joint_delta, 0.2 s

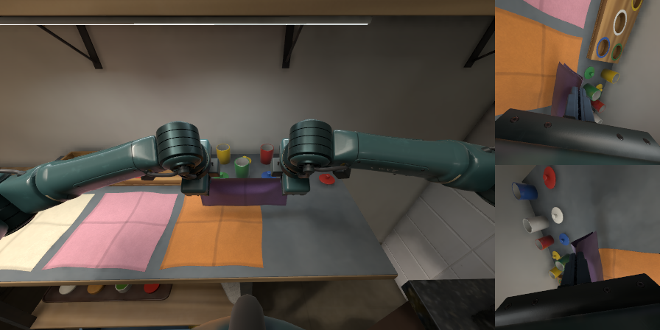R joints 86 35 -84 120 -125 92 172, 481 -96 154, 56 -1 -83, -83 -1 -56, 2. L joints 75 34 -72 121 -131 99 167, 481 104 153, 57 1 -82, 82 1 57, 2. Torso joints 400. Base. Head 0 38. Camera 115 0 481, 79 0 -61, 0 -100 0

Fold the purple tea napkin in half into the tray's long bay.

R500500500500499502501498 L500501500501499501500498 B502529500
